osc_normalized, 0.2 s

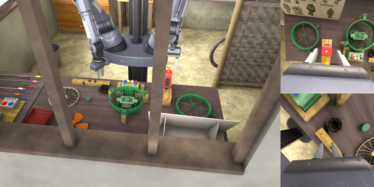R 295 -203 81, 0 0 -100, 86 -52 0, 26. L 389 231 255, 26 0 -97, -2 -100 0, 64. Base. Camera 1512 171 1085, -73 -7 -68, -10 99 1

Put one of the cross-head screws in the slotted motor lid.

[-0.018, -0.020, -0.071, -0.005, 0.000, 0.021, 0.53, 0.000, 0.000, 0.000, 0.000, 0.000, 0.000, -0.16, 0.000, 0.000, 0.000]
